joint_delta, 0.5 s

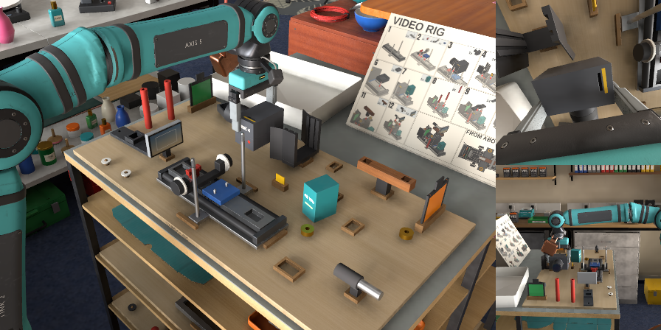R joints 15 10 85 0 85 -87, 737 -177 109, 0 0 -100, -95 30 0, 100. Base. Camera -151 -637 665, 73 39 -57, 47 -88 -1

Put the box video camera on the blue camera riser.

R526435449499615475490 B500500500
